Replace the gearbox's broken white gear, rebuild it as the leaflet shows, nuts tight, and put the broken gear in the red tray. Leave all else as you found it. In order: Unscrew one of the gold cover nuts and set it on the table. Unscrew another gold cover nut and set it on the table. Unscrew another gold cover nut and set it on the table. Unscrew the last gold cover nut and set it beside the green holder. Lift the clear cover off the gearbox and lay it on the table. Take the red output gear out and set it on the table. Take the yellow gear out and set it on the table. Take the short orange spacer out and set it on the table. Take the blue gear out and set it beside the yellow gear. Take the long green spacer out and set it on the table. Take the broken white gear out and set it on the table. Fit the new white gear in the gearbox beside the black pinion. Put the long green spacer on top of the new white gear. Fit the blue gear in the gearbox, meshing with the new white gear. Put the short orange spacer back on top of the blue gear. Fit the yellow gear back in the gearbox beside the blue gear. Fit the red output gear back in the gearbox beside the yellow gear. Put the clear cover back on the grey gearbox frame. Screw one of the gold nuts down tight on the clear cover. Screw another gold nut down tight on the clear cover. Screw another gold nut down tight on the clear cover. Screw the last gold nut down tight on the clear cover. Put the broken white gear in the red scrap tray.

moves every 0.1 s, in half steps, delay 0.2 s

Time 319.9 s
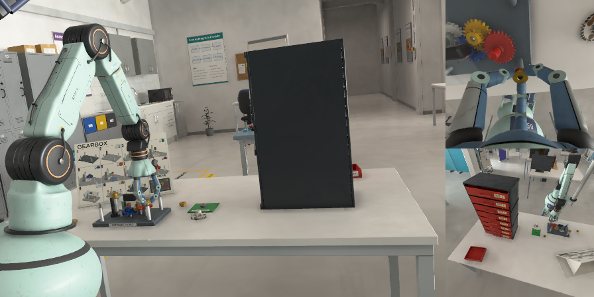C509 R420595602500600500558500418020t500482645i517506645m487512645e407461553

Rt500520489i473493484m521479483
hold
Rt500510495i486496493m512489493
Rt500501500i500499500m501500500
Rt500498500i502501500m498501500
Rt500496500i503502500m497502500
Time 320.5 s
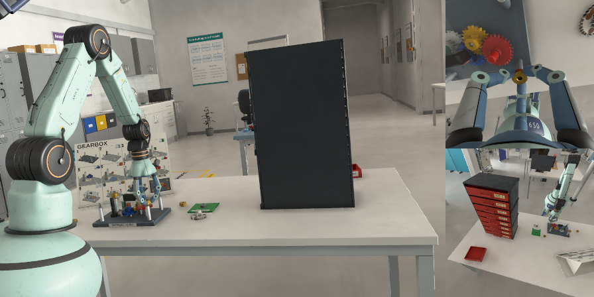C509 R421595602500600500556500417020t500482645i517505645m486512645e407461553

Rt500493500i506505500m494502500
Rt500493501i506506501m492501501
Ri504506501m494500501
hold
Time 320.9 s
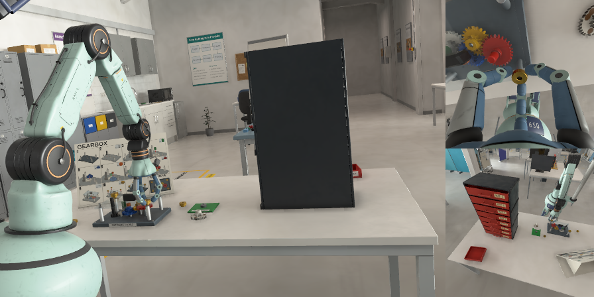C509 R421595602500600500556500417034t500475646i523510646m480515646e407461553

R499494498t500499500m499499500
R499486498
R490478503500488500500
R474472510500468500500m499500500
